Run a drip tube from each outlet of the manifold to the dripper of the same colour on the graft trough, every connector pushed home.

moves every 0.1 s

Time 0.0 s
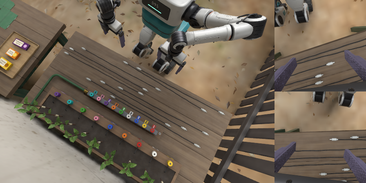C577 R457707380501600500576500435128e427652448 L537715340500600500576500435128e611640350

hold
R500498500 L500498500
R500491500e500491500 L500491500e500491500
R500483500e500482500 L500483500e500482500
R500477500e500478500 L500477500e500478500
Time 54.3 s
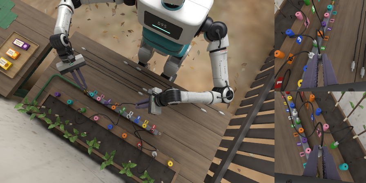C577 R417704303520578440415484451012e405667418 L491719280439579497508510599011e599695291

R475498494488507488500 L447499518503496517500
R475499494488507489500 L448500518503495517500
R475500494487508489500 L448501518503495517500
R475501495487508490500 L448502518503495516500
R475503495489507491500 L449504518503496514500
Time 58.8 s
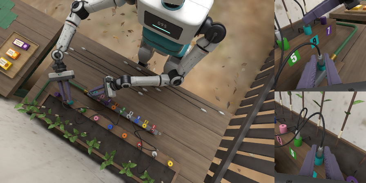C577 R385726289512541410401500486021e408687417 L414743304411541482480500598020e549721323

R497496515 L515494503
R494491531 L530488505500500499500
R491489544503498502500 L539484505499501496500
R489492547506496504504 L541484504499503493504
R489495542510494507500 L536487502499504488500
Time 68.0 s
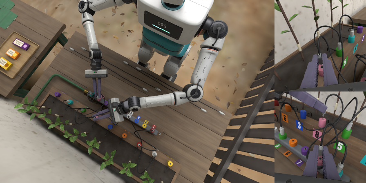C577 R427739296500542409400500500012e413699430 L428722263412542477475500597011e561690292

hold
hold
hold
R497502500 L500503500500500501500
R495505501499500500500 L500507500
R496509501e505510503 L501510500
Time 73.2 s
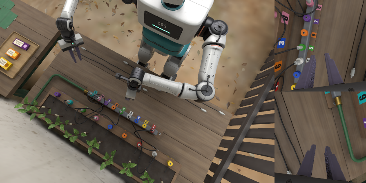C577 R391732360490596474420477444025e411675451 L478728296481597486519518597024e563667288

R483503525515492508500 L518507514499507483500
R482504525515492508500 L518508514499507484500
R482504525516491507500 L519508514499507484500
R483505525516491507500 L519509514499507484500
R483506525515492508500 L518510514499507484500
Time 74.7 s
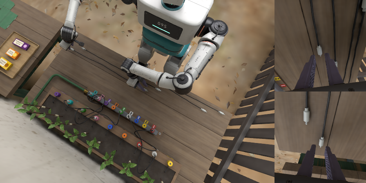C577 R368750394463590522448500414025e411677451 L503750315536591478550500586024e543667297

hold
hold
R500509499500499499500 L500508500
R500517498 L500515500
R500520499 L500518500
R500516500 L500516499
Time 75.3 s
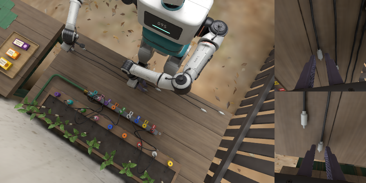C577 R368755394464591522449501414025e411679450 L503755315537591479550500586024e542669298

R500512500 L500512500
R500508500 L500508500
R500504500
hold
R500500500500500500476 L499500500500500500476
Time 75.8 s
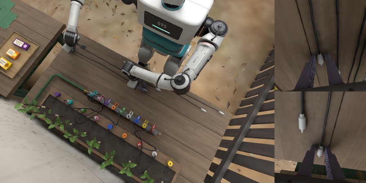C577 R368759394464591522449500414025e411681450 L503759315536591479550500586024e542672298

hold
hold
hold
hold
hold
R500499499 L500499501
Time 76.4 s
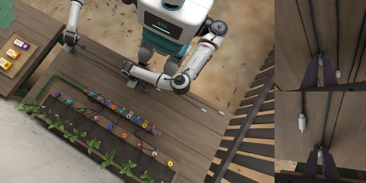C577 R368759394464591522449500414012e411681450 L503759315537591479550500586011e542672298

R502492498 L498492501
R504482495499500500500 L494483502501500501500
R505470491496501498500 L490474502501499503500
R506463487494504496500 L487468501501498507500
R505463484491506494500 L486470499503497511500
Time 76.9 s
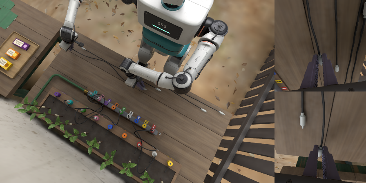C577 R370747390467593518447497415012e411677450 L499749315532593480549502587011e543666297

R503466483488507493500 L487474497504496514500
R501470483486508492500 L487477496504495515500
R501472483486508491500 L487479496503495515500
R500473482486508492500 L487482496503495515500
R499474481486508492500 L487483495504495515500
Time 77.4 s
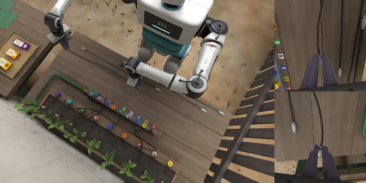C577 R371731381482598498434486426012e411673451 L492736314506599488540508591011e556660291

R499475479485508492500 L486483494504495516500
R499477478486508492500 L486484493503495516500
R498477478486509492500 L486486493503495515500
R498478477486508492500 L485486493504496515500
R498479476486508492500 L484487492504496516500
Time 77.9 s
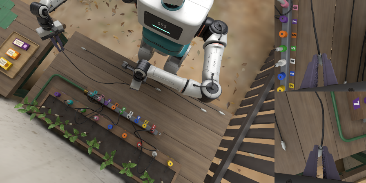C577 R370717369495596473421479442012e410674449 L484728310478597494528512595011e569660286

R498480474486508492500 L484488491503495516500
R498481473486508492500 L483489492503495516500
R498484472486508492500 L482490491504495515500
R497486471485508492500 L482491491504495515500
R497487470485508492500 L481492490503495516500
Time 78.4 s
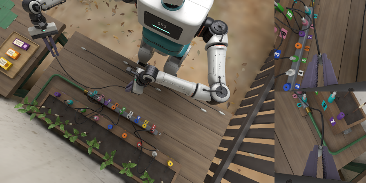C577 R369708354503586448410480461012e409677445 L475722305451587497516512598011e579666284

R497489470486508492500 L481494490503496516500
R498491469486508492500 L480495489504496516500
R497494468486509492500 L480496489504495516500
R497495468486509492500 L480497489503495516500e511515501
R497497468485508492500 L480499489503495516500e509517502
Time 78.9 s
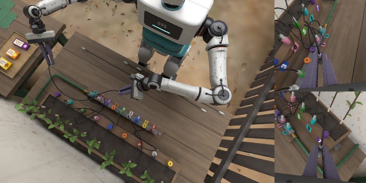C577 R367703337505568427403487480012e409682440 L464719299428570497504508600011e586674284

R497499468485508492500 L480501489503495516500e505524504
R497501467486508493500 L479503489503495516500
R497504465486508493500 L478505489503495515500
R497510461487507493500 L475511488503496513500
R497518457490506494500 L471517487502497511500
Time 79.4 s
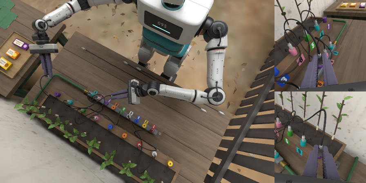C577 R365705318502547412400498497012e410692433 L452722293412548494494501600011e585689288

R497528459495504497500 L471527488501498507500
R498533466498502500500 L474534492
R499532476 L480533496e479515509
R500527485 L486527498e484510507
R500516493 L493516499e491506504
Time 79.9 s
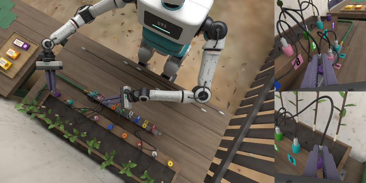C577 R364720302500542409400500500012e414701419 L440736290410542493492500600011e575699293

Le497502501
hold
hold
hold
hold
hold
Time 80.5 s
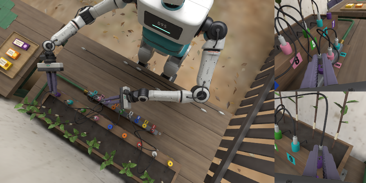C577 R364722301500542409400500500012e414702418 L439739290410542493492500600011e574700293

R499502501499500500500 L500503499500500501500
R498505501 L500506499
R498509501 L500509499
R499510500 L501510499
R500511500501500500500 L502512499500500499500
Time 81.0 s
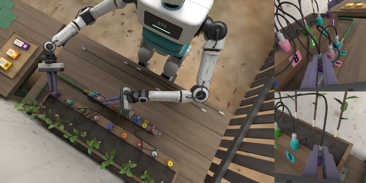C577 R364725301500541409400500500012e414703418 L439741289409541493493500600011e574701294

R500513500502500500500 L502514498500499497500
R500517501503500499500 L503519497501499496500
R500521501504500499500 L503523497501499495500
R500525501506499499500 L504526496501499494500
R500529501507499499500 L505531495501499492500
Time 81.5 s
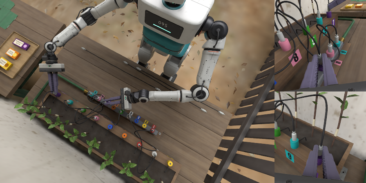C577 R364726302499540409400500501012e415703417 L439742289409540493493500600011e574702294

R500534501508500499500 L506535495501499490500
R499537502509501499500 L507539495501498489500e495498499
R499538502510506499500 L507540496501492489500e498517510
R499535502509511499500 L507538496502487489500e500533520
R500523502506508499500 L505525496502489493500e501525516
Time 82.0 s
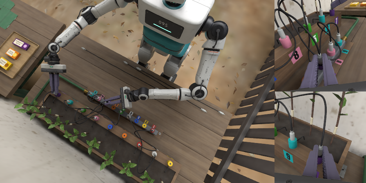C577 R363728301491541409400500510012e415704420 L439744289410541486485500599011e574709299

R500513501503503499500 L503514498502495496500
R501504501502500499500 L501506499501498498500
R501498500500500499500 L499499500500498499500
R501496500 L499497500
L499497500500500500500
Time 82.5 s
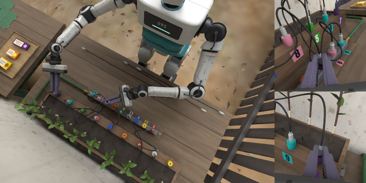C577 R363728301489541410401500512012e415704423 L439744289411542482480500598011e574712301

hold
hold
R501496500499500500510 L500497500500500501510
R501496500499500500509 L500497500500500501509
hold
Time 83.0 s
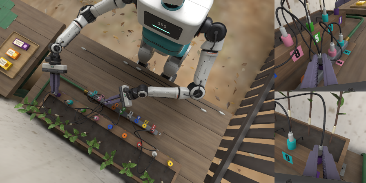C577 R363728301489542410401500513012e415704423 L439744289411542482480500598013e574712300

hold
hold
hold
R500501503 L502501500
R502495516 L515494503
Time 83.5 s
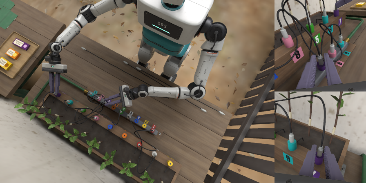C577 R364726302489541409401501512021e415704424 L439743289411541482480500598020e574712300

R505490530 L529488507
R508489541503498502500 L539484511499501497500
R510491545507495504504 L542483512498503493504
R511495540511493505500 L537487511498504488500e524469480
R510499532514491506500 L530492509498505485500
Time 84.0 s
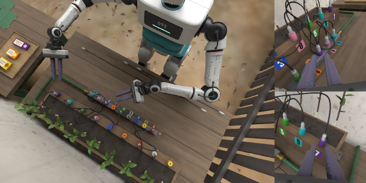C577 R369721323492551414400493505025e413694444 L460734295416551484484505599020e590705295

R508502527515491507500 L525495508498506484500
R507502525515491507500 L524497508498506484500
R507502525515491507500 L524497508498506484500
R507502525514491507500 L523498507498506483500
R507504525515491507500 L523498507498506483500
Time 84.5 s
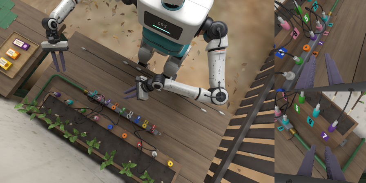C577 R373723337497572431403481485025e411683449 L473733299433574490498512599024e591689288

R507504525515491507500 L523498508498506484500
R507504525515491507500 L523499508498506484500
R508505525515491507500 L523499508497506484500
R507504525514491507500 L523500507497505484500
R507505525514491507500 L523501507498505484500e488481497
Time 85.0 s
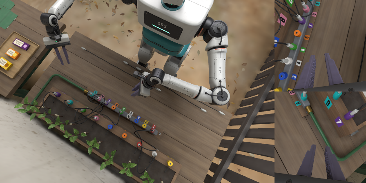C577 R377725351496588452411475463025e411677450 L485732303456590491512515598024e586679285

R507505525515491507500 L523501507498506484500
R508506525515491507500 L522501507498506484500
R508507524515492507500 L522502508497505484500
R507507524515492507500 L522502507497505485500
R507507524515491507500 L523503507498505484500
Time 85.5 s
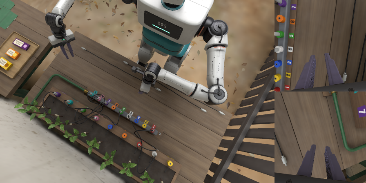C577 R381728364489597477422477442025e411675450 L498733307483598490527514595024e579672285

R507507524514491507500 L522503507498505484500
R507508524514491507500 L522504507498506484500
R507508524515492507500 L522505507497506484500
R507509523515492507500 L521505507497505484500
R507511523515491507500 L521506507498505485500e481490504
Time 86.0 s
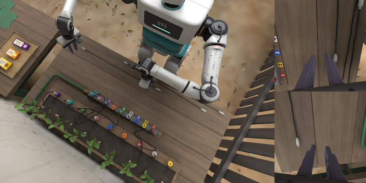C577 R385733377477597501435486425025e411675450 L510735311512598485540509591024e570669286

R507512523515491507500e500503500 L521507508498506485500e481484504
R508512523514492507500e500504499 L522509507498506484500e479484505
R508518527514492506500 L524514508498505485500e480484507
R509525529513492505500 L526520509498504487500e482488507
R507530524508495504500 L523526508499503492500e491500503
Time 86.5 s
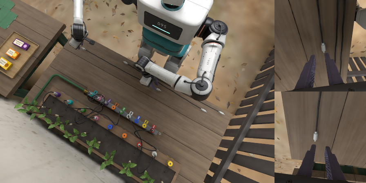C577 R389743391465591520449499414025e411676452 L523743315535591479550501587024e560661289

R505531517 L516528505500501497500
R503520508 L508519502500500499500
R501506502 L502507501
R500500500
R500500500
R500501500 L499501500
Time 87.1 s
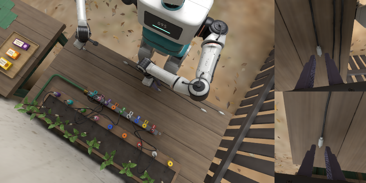C577 R390750394464591521449500414025e412675454 L526750316537591479550500586024e559664289

R500508500501500500500 L499508499
R500516500 L500515499
R500519500 L500517499
R500517500 L499515499
R500512500 L500512500
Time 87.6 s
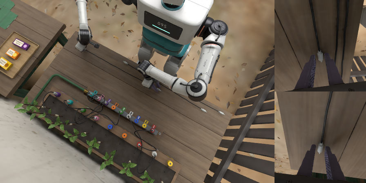C577 R390756395464591522449501414025e412678453 L526756315537591479550500586024e558668289

R500508500 L500508500
L500504500
hold
hold
R500500500500500500476 L500500500500500500476
hold
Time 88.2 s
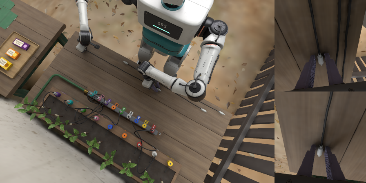C577 R390759395464591522449500414025e412679452 L526759315536591479550500586024e558669290

hold
hold
hold
hold
R501499499 L500498500
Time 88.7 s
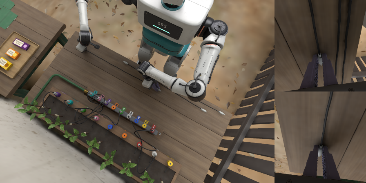C577 R390759395464591522449500414012e412679452 L526759315537591479550500586011e558669290

R503492498 L497491501
R506483495 L494482501500500501500
R509474489498501498500 L491471498500499503500
R513468483496502497500 L488462494501498505500
R516466478492504494500 L486458490502497509500
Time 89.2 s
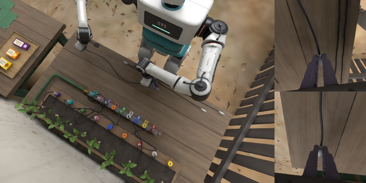C577 R395747389467593518447498415012e411679451 L521745314531593480549502587011e560662289

R517468475489505491500 L486459486503495513500
R517472473488506490500 L486462483503494515500
R516476472487507490500 L486466481503494516500
R516479471487507490500 L486469479503495516500
R517480469486506489500 L487470478502495517500
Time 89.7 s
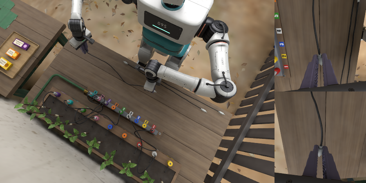C577 R404733373486599498436489424012e410677449 L513725304504599488538509592011e578654285

R517482468486506489500 L487472477502494517500
R517484468486506490500 L486475477503494516500
R518486467487507490500 L486477475503494516500
R518487466486507490500 L486479475503494517500e530503502
R518488466486506490500 L486482474503494517500e527503503
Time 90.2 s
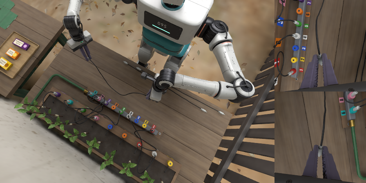C577 R413724355503596473425484436012e410680446 L506712291474596492523514596011e596654286

R519490466486506489500 L486484474503494517500
R519492466486506489500 L486486474502494517500
R519492466486506490500 L486488473502494517500
R520494465486507490500 L486489473503495517500
R519495465486507490500 L486491473503495517500
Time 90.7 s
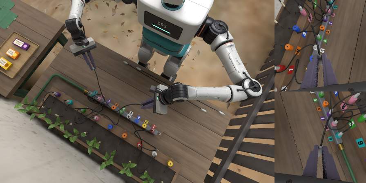C577 R424720336516584449415485450012e410686443 L498705276446584493508513599011e607659287

R519496465486506490500 L486493473502494517500
R520496465486506490500 L486495473502494517500
R520498465486506490500 L486497473503494516500
R520500465487506489500 L486498472503494516500
R519501465487507489500 L486499473503494517500
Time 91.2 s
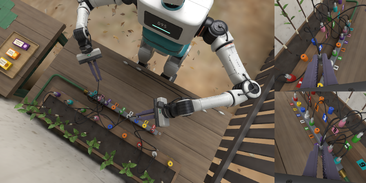C577 R434719317523565427407492463012e413696438 L490703261424565490494508600011e613667289

R519502465486507490500 L485501473503494517500
R521504463486506491500 L484503471502494517500
R522506460487506491500 L483507470502495516500
R523511457491505493500 L482512469502496511500
R522518458495503496500 L480518470501497507500
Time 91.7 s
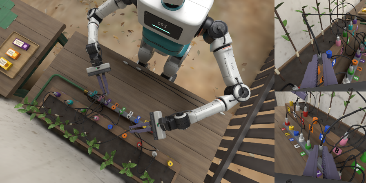C577 R445723298523545414404500474012e422714427 L482706247412545486485500599011e609679289

R518526462497501498500 L478526476
R514532468 L479532482
R509532477 L482531490
R504526485 L487526495
R501515493 L493515499
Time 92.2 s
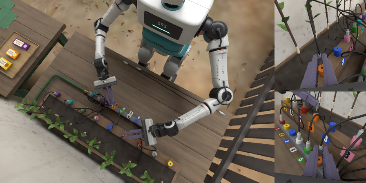C577 R452738282524542412403501474012e431723415 L472722238411542485483500599011e596689288

hold
R500501501
hold
R499501500 L500500500
R498503500 L500503500
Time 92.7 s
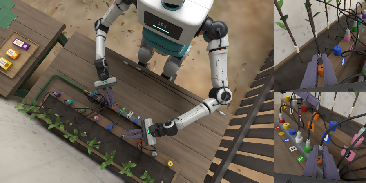C577 R452739282523542413403501474012e431724415 L471722238411542485483500599011e595689288

R498506501499500501500 L500507500500500501500
R498509502 L500510500
R499511501500500500500 L500511500500500500500
R500511501502500500500 L501512500500500498500
R500515501 L501515500501500497500
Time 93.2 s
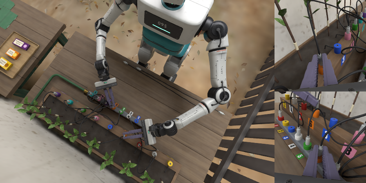C577 R451742282523541412403500474012e432724416 L472725238410541484483500599011e595692289

R499517502504500500500 L501519500e497499499
R499521503505500500500 L502523500501500496500e497500499
R499525503507500501500 L502526501501500494500
R498529504509500501500 L503531501502500493500
R498534505510500501500 L503536501503501492500
